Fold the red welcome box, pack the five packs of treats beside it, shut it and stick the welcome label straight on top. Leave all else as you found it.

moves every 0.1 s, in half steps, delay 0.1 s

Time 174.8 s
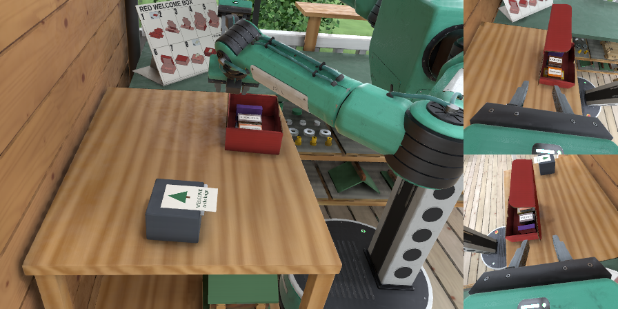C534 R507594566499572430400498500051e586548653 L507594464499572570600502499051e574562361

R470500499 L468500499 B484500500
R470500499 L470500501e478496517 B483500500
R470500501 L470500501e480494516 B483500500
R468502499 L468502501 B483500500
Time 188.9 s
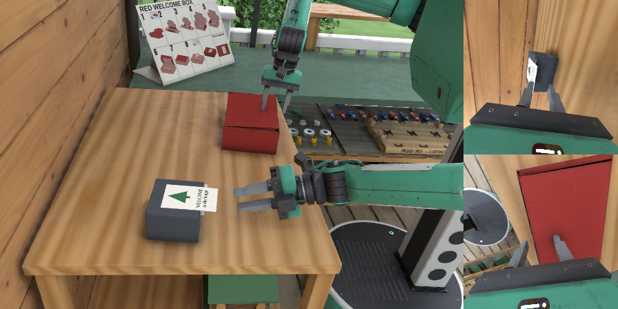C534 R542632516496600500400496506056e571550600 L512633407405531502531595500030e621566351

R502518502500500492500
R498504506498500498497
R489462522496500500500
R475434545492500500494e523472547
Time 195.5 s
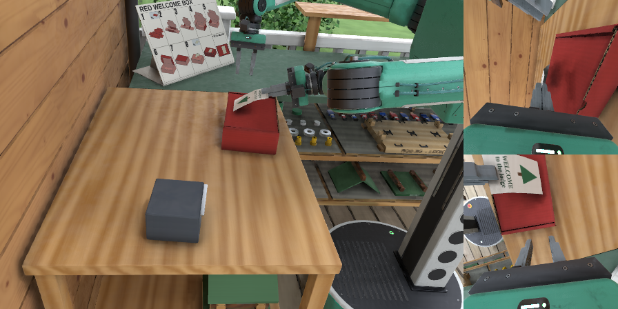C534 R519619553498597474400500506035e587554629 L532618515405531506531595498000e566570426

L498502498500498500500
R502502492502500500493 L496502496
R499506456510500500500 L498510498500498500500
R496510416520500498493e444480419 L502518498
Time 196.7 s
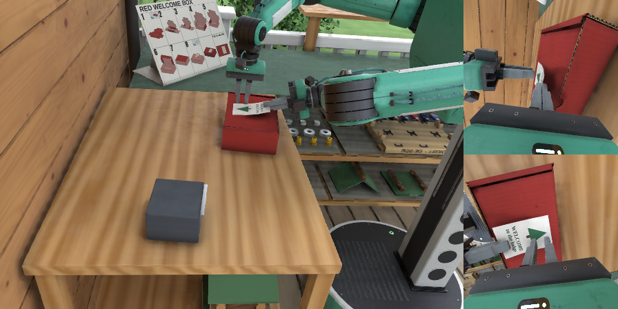C534 R517631516500600500400500506016e567553590 L535629514405531505531595498000e567579428

R502518500 L502500500500500502512
hold
L504506500500500498500
R502510500500500500500
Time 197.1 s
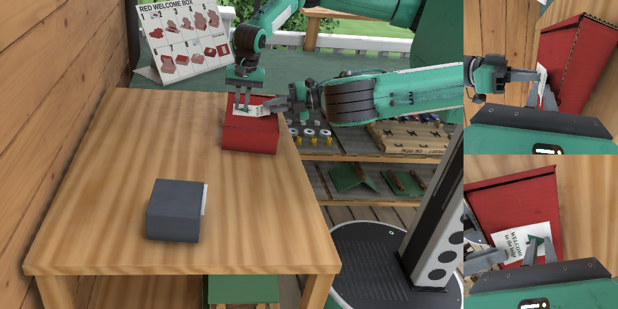C534 R517633516500600500400500506016e567554590 L535629514405530505530595498011e567579428

hold
L510504498500500498504e498494500
L546500489e500500500
L579496472500502498518e502502486
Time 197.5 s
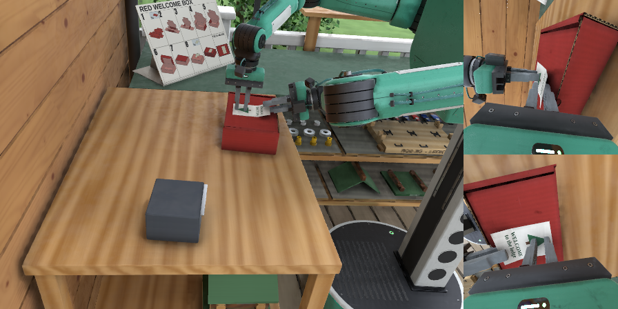C534 R517633516500600500400500506016e567554590 L535629514405529505529596499014e567578428

L571478440500502498500e505486452
R500506502 L546472411498502494521e512472416
R500494500 L515458394498498490500e519452387
R508482498 L501458392498498486520e529440379
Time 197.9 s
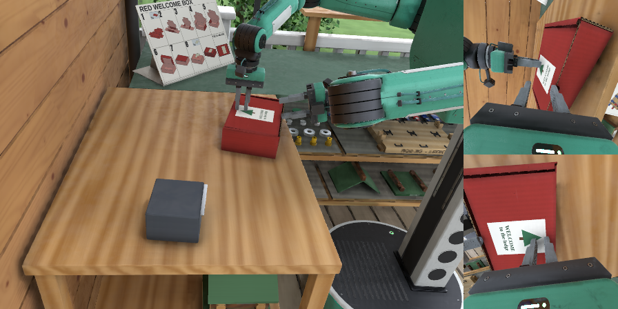C534 R517633516500600500400500506015e567554590 L547623501405531506531595498050e569573413

R538482497 L491458394500500482500e545434371
R566496498 L485462396499500478520e559434367
R554516499e504492518 L481466396497498474500e573434370
R524528497e500514502 L482470402497500474500e577440386
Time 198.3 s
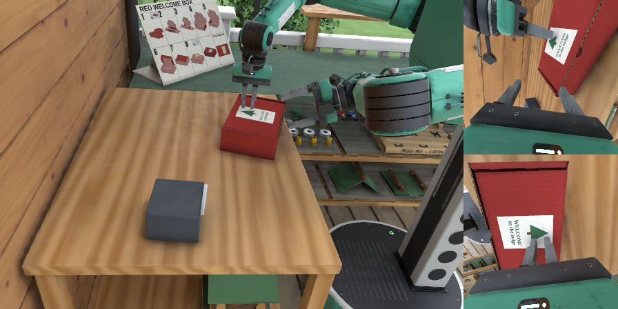C534 R525631516500600500400500506016e568551594 L545615479410544506544590498090e581559387

R504524500e498518498 L488480438500500484500
R502508500e500506500 L497492476
R502494502
R506480502
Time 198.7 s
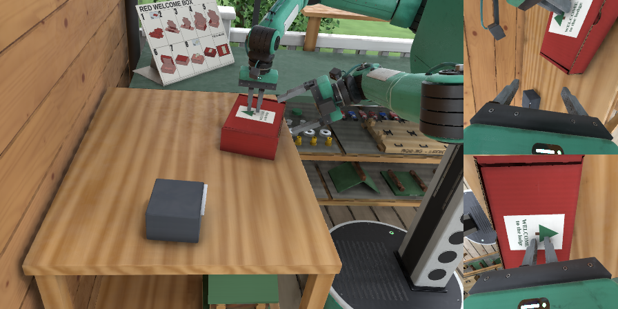C534 R526633515499600500400499506016e568552594 L543612469415553506553585497090e588555377

R532482499
R556498497
R546518497
R520526498
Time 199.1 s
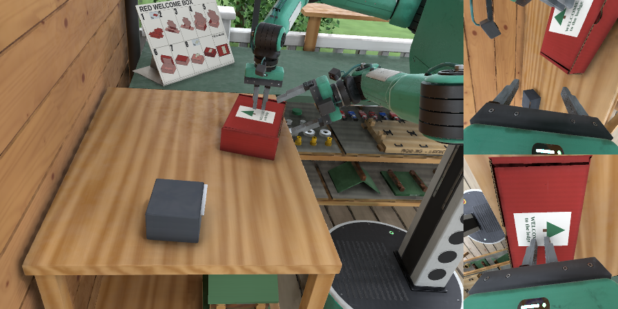C534 R534631515500600500400500506016e569551596 L543612469415552505552585497090e588555377

R504520500
R502502502500500500505
R502468514e506478512
R501430532500500500518e517456532
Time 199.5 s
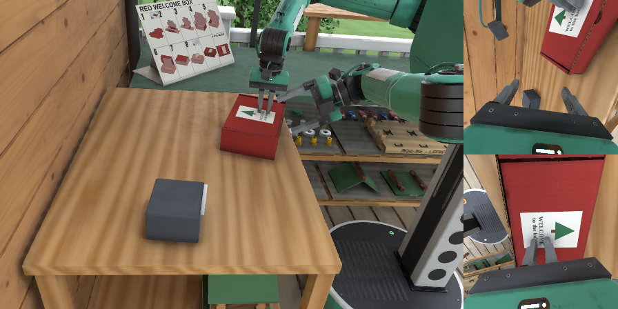C534 R535633515500600500400500506021e570551597 L543612468415552505552585497090e588555377

R502424566e529454559
R506448596500500500517
R505464612
R505466614500500500517
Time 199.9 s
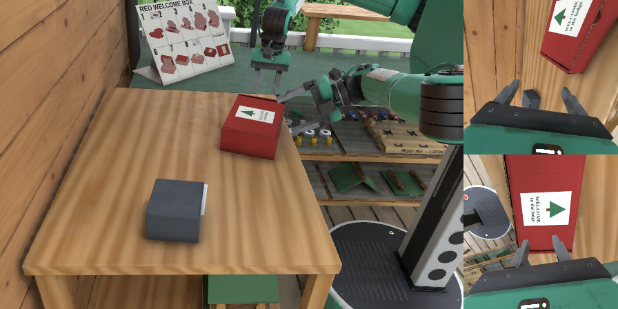C534 R535620530500600500400500506056e577544613 L543612469415552505552585497090e588555377

R505466614e556484583
R507468614502500500517
R505468612
R505470606
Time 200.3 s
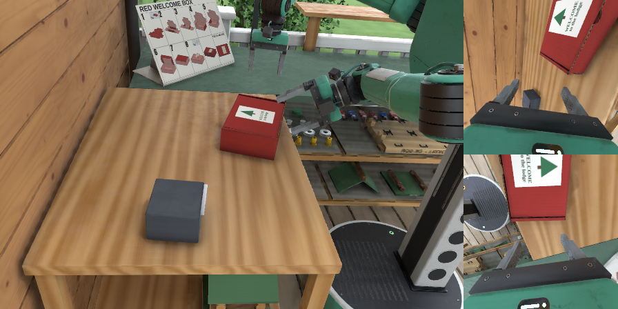C534 R536612554499600500400499506090e590542630 L543612469415552505552585497090e588555377

R504480568
hold
hold
hold
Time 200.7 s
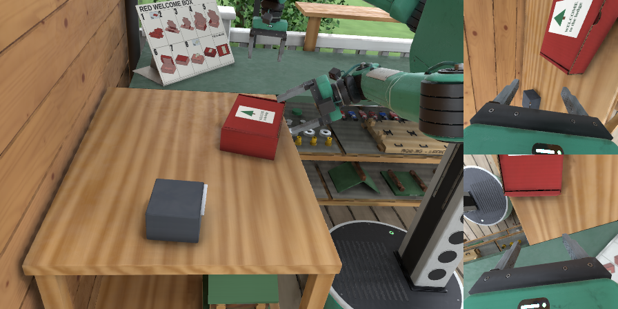C534 R536609565500600500400500506090e594542636 L543612469415552505552585497090e588555377

hold
hold
R505514452500504500482e473494471
R508526404500508500463e446494439
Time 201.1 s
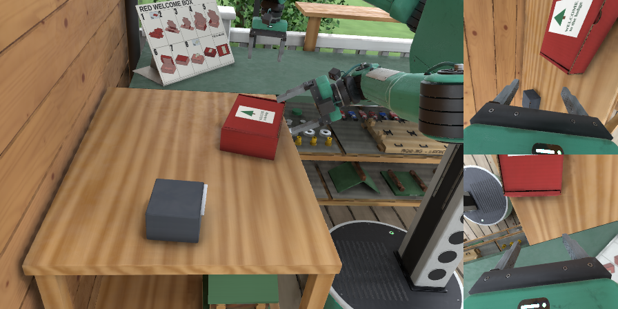C534 R536609565500600500400500507090e593542634 L543612469415552505552585497090e588555377

R509532378500510500500e434500422
R507532380498510500475e438506420
R509532382498510500500e440508413
R509532382498510500483e444510409
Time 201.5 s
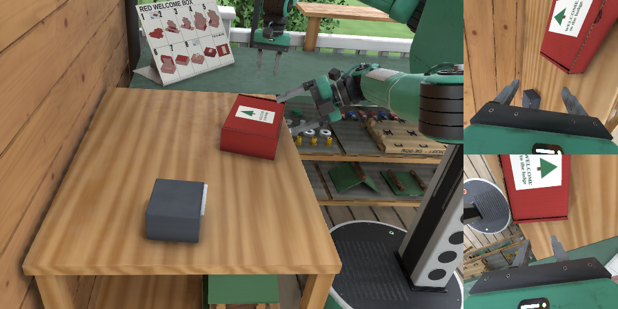C534 R537616540500600500401500513035e580542617 L543612469415553505552585497090e588555377

R507534382498510500500e448514405
R505540386498508500500e454520405
R500552400e460530409
R494562420500502500500e468536421
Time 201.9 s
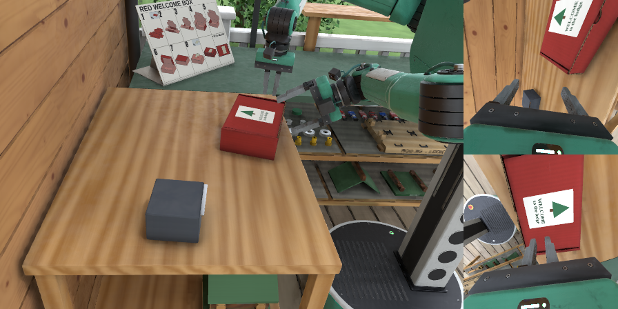C534 R538625514500600500402500520018e570546597 L543612469415552505552585497090e588555377

R495558456
R500542486498502502497
R502522502498500502497
R502502506500500500506
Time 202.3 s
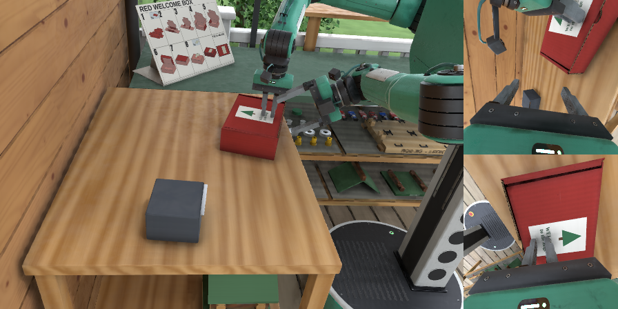C534 R537633508500600500402500521015e568551591 L543612469415552505552585497090e588555377

R504464516
R505424536500500500517
R510420570e530454569
R517446602500500500518e542464595
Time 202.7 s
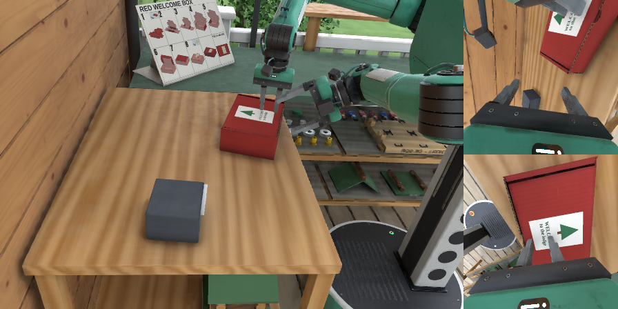C534 R538623513500600500402500520038e571545599 L543612468415553505552585497090e588555377

R519464618500500500500e551476603
R517466620500500500517e557484603
R519466618e563490600
R519466618502500500517e566492594
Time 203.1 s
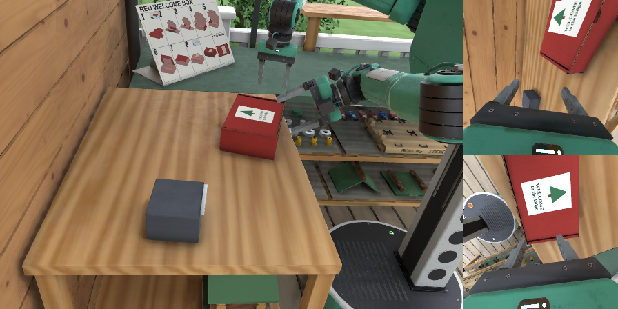C534 R541615536500600499402500520073e582541620 L543612469415552505552585497090e588555377

R519466618e570492586
R517468612e572494580
R512480572
hold
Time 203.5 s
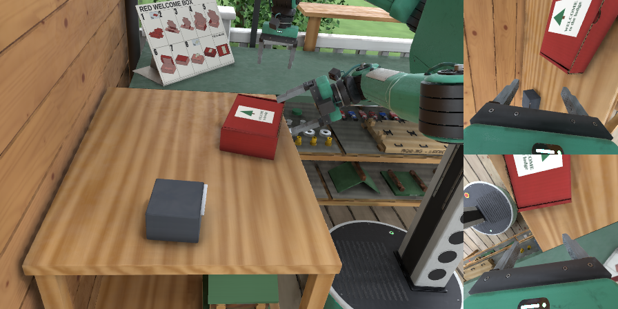C534 R544608559499600499402500520090e596540636 L543612469415552505552585497090e588555377

R500500500
hold
hold
hold
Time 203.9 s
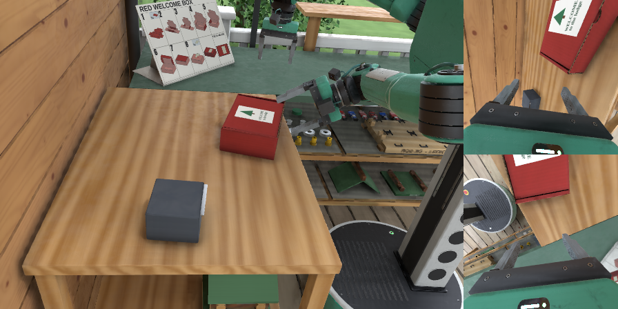C534 R544608561500600500402500520090e596540636 L543612469415553505552585497090e588555377

hold
hold
hold
hold
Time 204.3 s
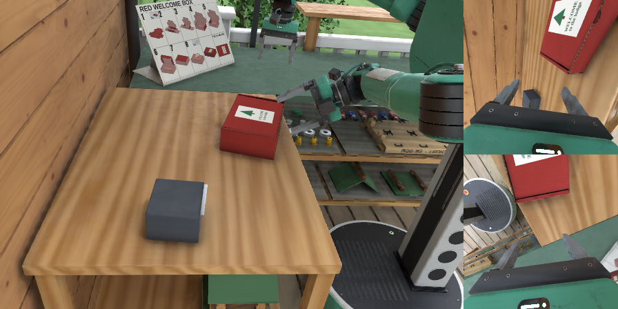C534 R544608561500600500402500520090e596540636 L543612469415552505552585497090e588555377

hold
hold
hold
hold
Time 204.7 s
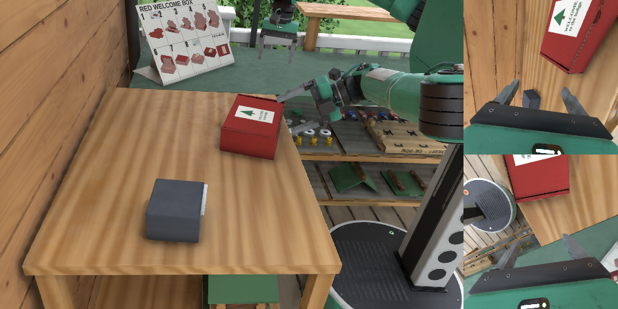C534 R544608561500600500402500520090e596540636 L543612469415552505552585497090e588555377

done
